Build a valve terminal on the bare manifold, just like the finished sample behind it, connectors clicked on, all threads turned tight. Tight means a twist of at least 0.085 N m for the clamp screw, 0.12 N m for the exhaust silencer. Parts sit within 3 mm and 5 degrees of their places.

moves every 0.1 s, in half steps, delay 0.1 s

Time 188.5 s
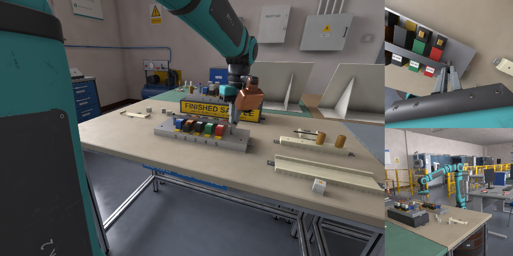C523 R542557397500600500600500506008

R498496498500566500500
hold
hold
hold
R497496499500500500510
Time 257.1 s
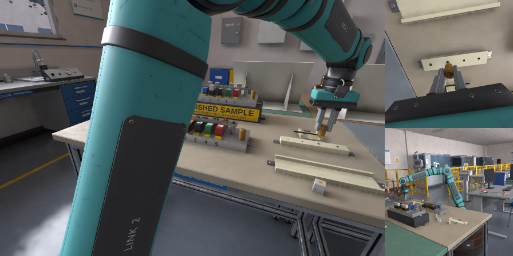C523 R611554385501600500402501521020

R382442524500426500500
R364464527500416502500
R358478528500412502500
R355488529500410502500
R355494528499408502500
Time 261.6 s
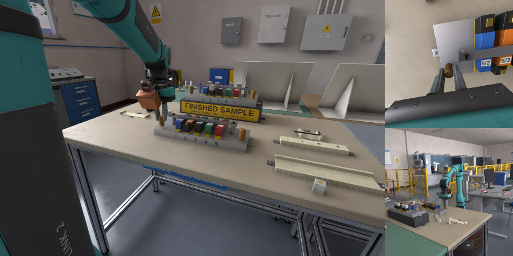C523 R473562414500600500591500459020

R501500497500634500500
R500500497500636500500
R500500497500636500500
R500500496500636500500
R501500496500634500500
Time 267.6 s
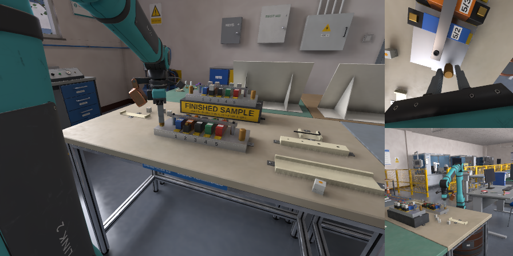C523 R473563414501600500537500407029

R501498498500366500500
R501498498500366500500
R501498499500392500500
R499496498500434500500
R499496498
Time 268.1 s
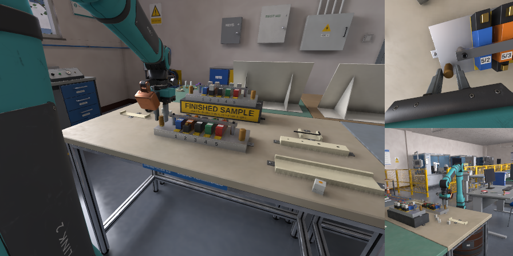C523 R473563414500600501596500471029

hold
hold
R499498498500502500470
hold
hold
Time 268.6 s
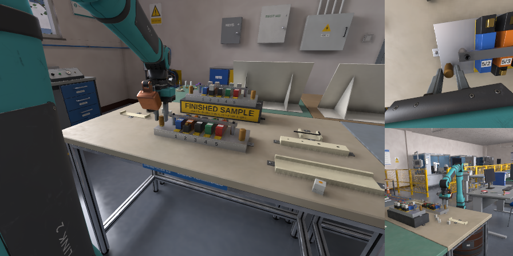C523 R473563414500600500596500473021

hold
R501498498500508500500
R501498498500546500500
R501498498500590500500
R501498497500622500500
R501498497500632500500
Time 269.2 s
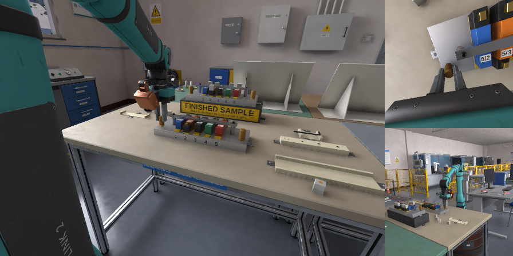C523 R473563414500600500582500442020

R502498499500634500500
R501498498500634500500
R501498498500634500500
R500498498500634500500
R500498498500636500500
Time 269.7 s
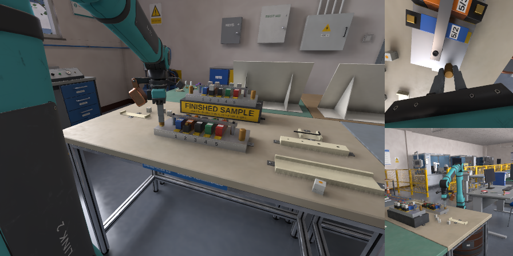C523 R473563414500600500492500400020

R502498498500636500500
R501498497500634500500
R500498497500634500500
R500498497500634500500
R501498498500634500500
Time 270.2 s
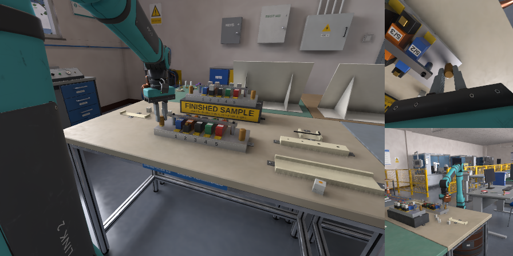C523 R473563414500600500410500457020

R501498498500634500500
R500498498500634500500
R500498498500634500500
R501496498500634500500
R501496497500634500500
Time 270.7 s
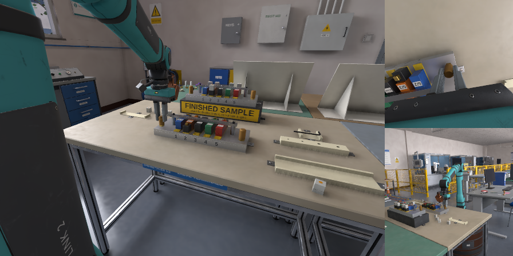C523 R473563414500600500417500556020

R500496497500634500500
R500496497500634500500
R501496498500634500500
R500496498500634500500
R500496498500636500500
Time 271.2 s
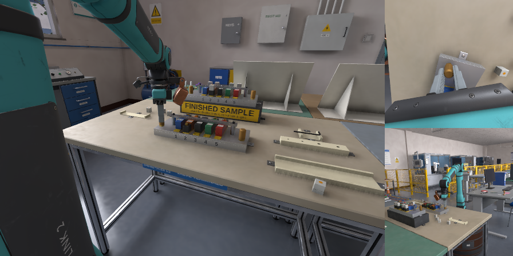C523 R473563414500600500507500600020

R500496498500636500500
R501496497500634500500
R501496497500634500500
R501496499500626500500
R501496498500588500500
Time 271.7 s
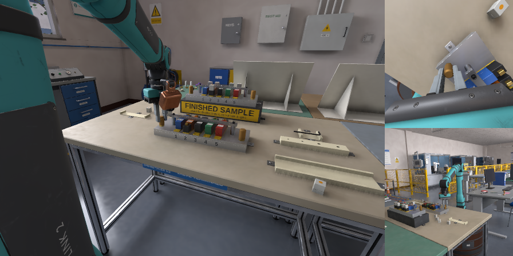C523 R473563414500600501590500544020

R501496498500544500500
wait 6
R500494498
hold
hold
R500494498500500500510
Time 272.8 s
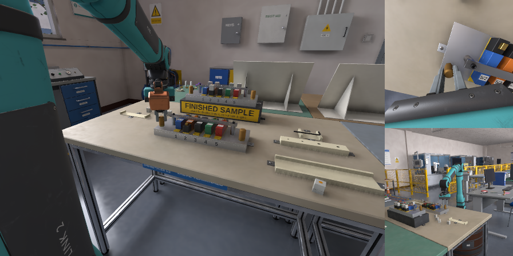C523 R473563414500600500599500517020

R500494498500500500509
hold
hold
R500500498500474500500
R500498498500430500500
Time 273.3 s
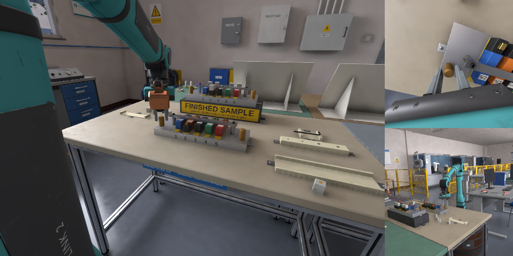C523 R473562414500600500599500517029

R500498498500390500500
R501498498500370500500
R501498498500366500500
R500498497500366500500
R500496497500366500500
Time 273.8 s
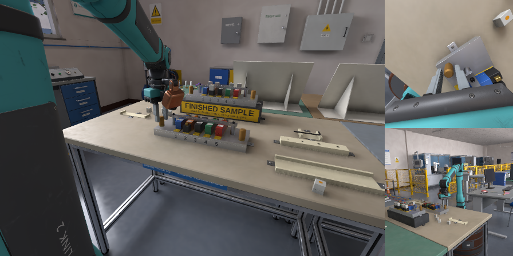C523 R473563414500600500551500586029

R499498498502366499500
R500498498502366500500
R500498498502366500500
R501496496500366500500
R501498498500366500500
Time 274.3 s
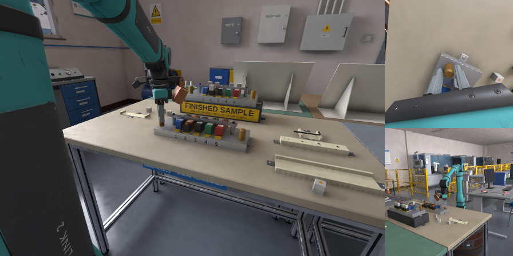C523 R473562414500600500452500588029

R501498498500366500500
R501498499500366500500
R501496497501366502500
R501496497501366502500
R500498498500366502500
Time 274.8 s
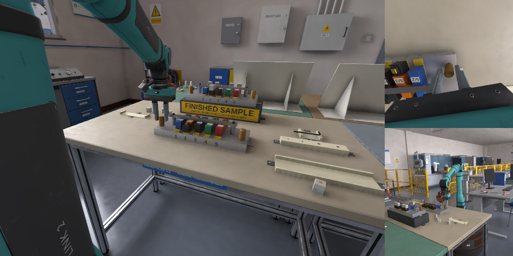C523 R473562414500600500400500503029

R500498498500366500500
R501498498500366500500
R501498498500366500500
R501498498500366500500
R500498497500366500500
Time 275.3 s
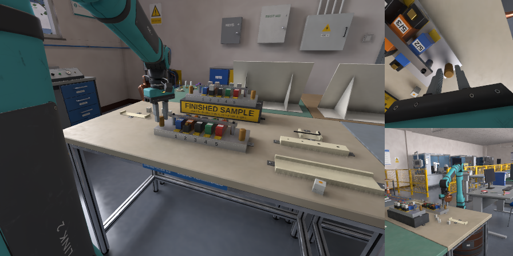C523 R473562414500600500447500415029

R501498497500366500500
R500498498500366500500
R500498500500366500500
R500498498500366500500
R501496498500366500500
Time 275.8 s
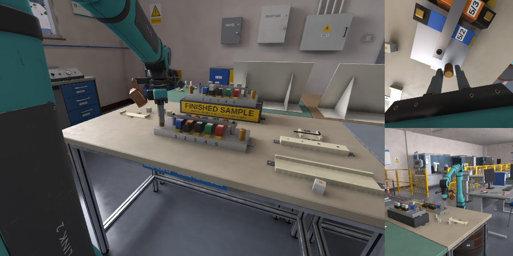C523 R473563414501600500547500412029

R499496497500364500500
R500498497500390500500
R501500497500434500500
hold
hold
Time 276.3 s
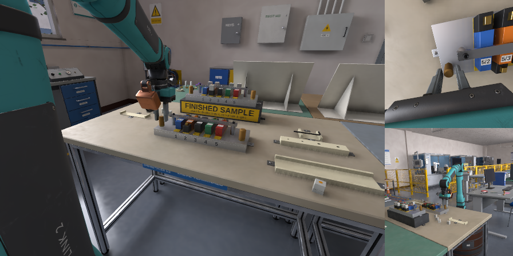C523 R473563414500600501596500473029

hold
R499498498500502500470
hold
hold
hold
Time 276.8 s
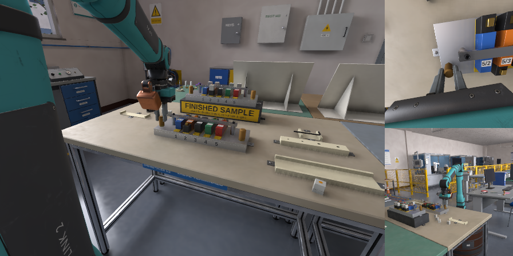C523 R473563414500600501596500473021

R501498498500506500500
R501498498500546500500
R501498498500590500500
R501498497500624500500
R502498499500634500500
R502498499500636500500
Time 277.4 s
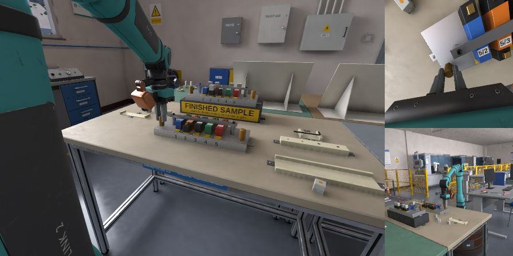C523 R473563414500600500568500427020

R501498498500634500500
R501498498500634500500
R502498499500636500500
R502498498500636500500
R502498498500634500500
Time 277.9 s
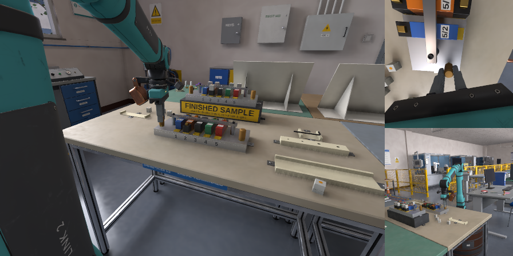C523 R473563414500600500471500404020

R501498497500634500500
R502498496500634500500
R501498496500634500500
R502496497500634500500
R501496496500634500500
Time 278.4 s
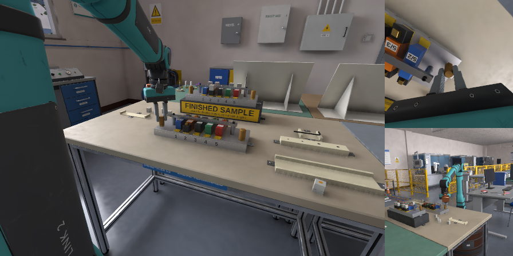C523 R473563414500600500403500477020

R501496496500634500500
R500496496500634500500
R501496496500634500500
R501496497500636500500
R500496497500634500500
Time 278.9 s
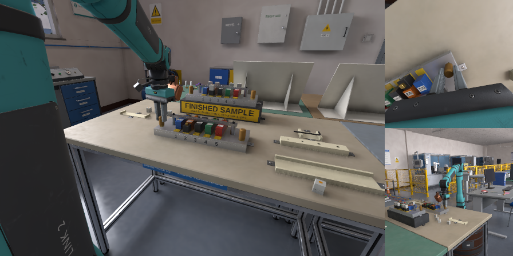C523 R473563414500600500431500572020

R500496497500634500500
R499496497500634500500
R500496498500634500500
R500496498500634500500
R500496498500634500500
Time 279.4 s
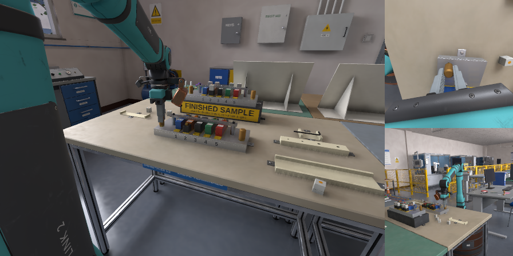C523 R473563414500600500527500596020

R499496498500636500500
R501496497500634500500
R500496497500626500500
R501496498500588500500
hold
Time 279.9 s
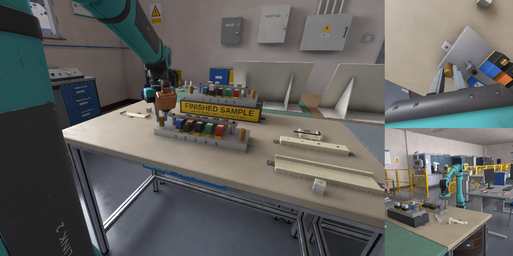C523 R473563414500600500596500527020

R500496498500512500500
hold
hold
R500496498500500500510
R500496498500500500509
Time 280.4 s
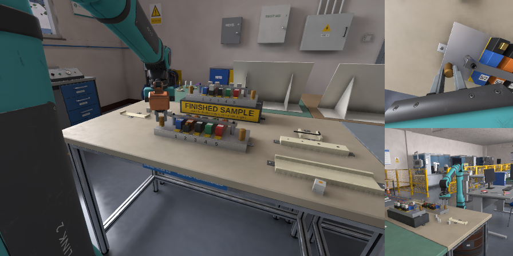C523 R473563414500600500599500517021

hold
hold
R500498498500492500500
R500498498500454500500
R500498498500408500500
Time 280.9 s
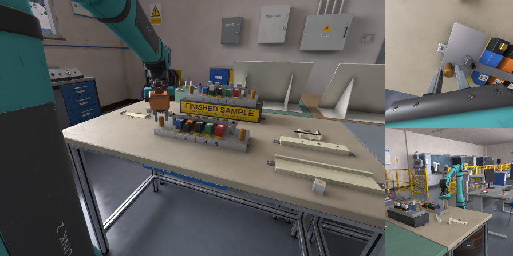C523 R473563414500600500597500524029

R500498498500376500500
R501498498500366500500
R501498498501366498500
R500498497501366499500
R499496498502366499500
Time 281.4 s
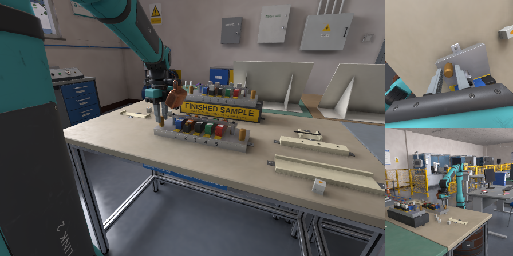C523 R473563414500600500533500595029

R499496498500366500500
R500498498500366500500
R500498498500366500500
R501498498500366500500
R501496498500366500500
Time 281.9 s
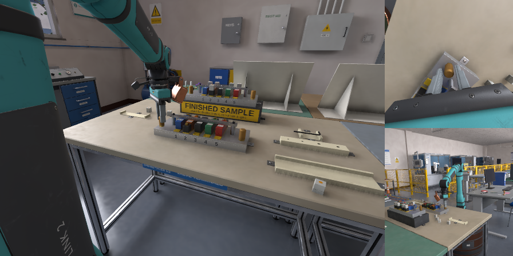C523 R473563414500600500435500576029

R500498497502366501500
R500498497501366502500
R501498497501366502500
R501498498500366500500
R500498498500366500500
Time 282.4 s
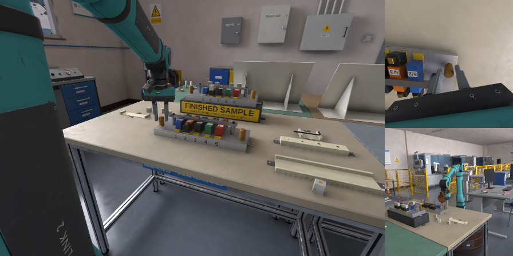C523 R473563414500600500402500482029

R500498498500366500500
R501498498500366500500
R501498498500366500500
R500496497500366500500
R501496497500366500500
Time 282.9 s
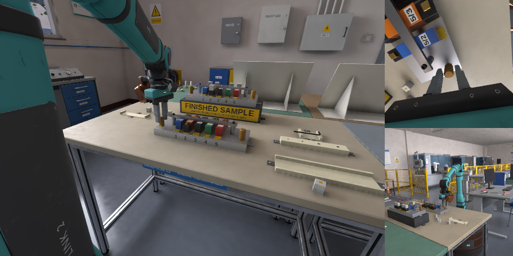C523 R473563414500600500466500406029

R501498497500366500500
R502498500500366500500
R500498500498366500500
R501498498498366499500
R499498497500366500500
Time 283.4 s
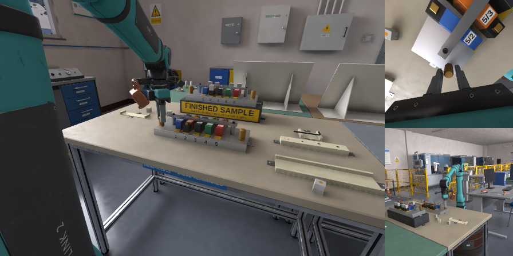C523 R473563414501600500564500423029

R500498497500372500500
R500498497500412500500
R500500500500456500500
hold
R499498498
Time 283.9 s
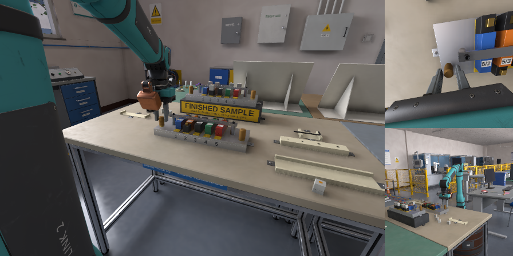C523 R473563414500600500596500473029

hold
R501496498500500500470
hold
hold
R501498498
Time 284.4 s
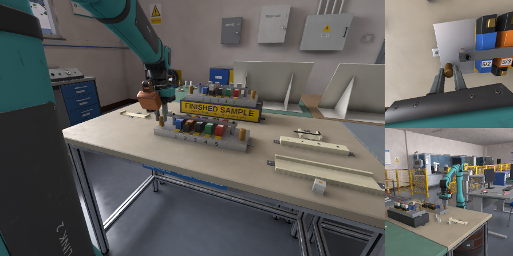C523 R473563414500600500596500473020

R501498498500526500500
R501498498500570500500
R501498498500610500500
R501498497500630500500
R500498497500636500500
R501498499500636500500
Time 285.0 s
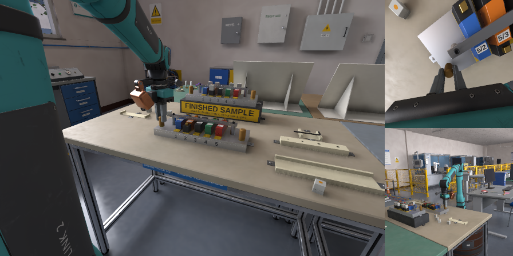C523 R473563414500600500561500421020

R501498498500636500500
R501498498500634500500
R502498498500634500500
R502498498500634500500
R501498498500634500500
